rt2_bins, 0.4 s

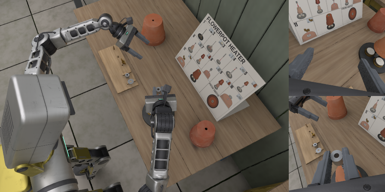R 499 91 253, 31 79 -53, 93 -36 0, 20. L 543 341 199, 58 -58 -57, -71 -70 0, 83. Base. Camera 290 -289 1079, 16 41 -90, 91 -42 -3

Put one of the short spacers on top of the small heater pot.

0 132 126 126 128 128 128 227 128 128 128 128 128 128 62 128 128 128
